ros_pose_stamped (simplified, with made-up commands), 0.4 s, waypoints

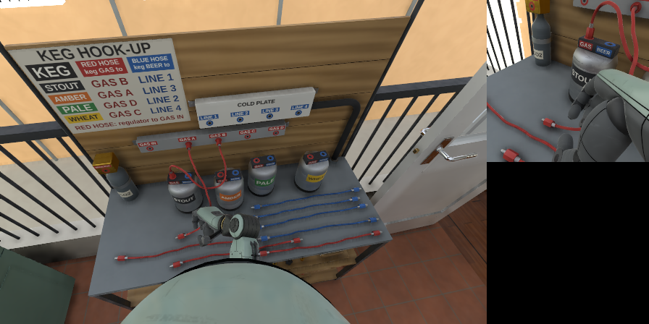R 448 132 134, -17 47 -87, 94 34 0, 14, tips 22 33 129, 23 80 130, 8 53 89, -14 49 80. Base. Camera 106 -7 953, 63 -5 -78, -9 -100 0
pose: {position: {x: 0.4478, y: 0.1316, z: 0.1337}, orientation: {x: -0.556, y: -0.790, z: -0.148, w: 0.212}}
gripper: {position: 0.0144}
thumb: {thumb_x: 0.0222, thumb_y: 0.0330, thumb_z: 0.1288}
index: {index_x: 0.0232, index_y: 0.0801, index_z: 0.1304}
middle: {middle_x: 0.0082, middle_y: 0.0529, middle_z: 0.0895}
ring: {ring_x: -0.0137, ring_y: 0.0486, ring_z: 0.0797}
base: {forward: 0.0000, left: 0.0000, turn_left: 0.000}

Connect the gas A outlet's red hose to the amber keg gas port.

pose: {position: {x: 0.4943, y: 0.2032, z: 0.0395}, orientation: {x: -0.676, y: -0.725, z: -0.088, w: 0.097}}
gripper: {position: 0.0143}
thumb: {thumb_x: 0.0224, thumb_y: 0.0329, thumb_z: 0.1286}
index: {index_x: 0.0229, index_y: 0.0802, index_z: 0.1308}
middle: {middle_x: 0.0082, middle_y: 0.0528, middle_z: 0.0888}
ring: {ring_x: -0.0137, ring_y: 0.0485, ring_z: 0.0800}
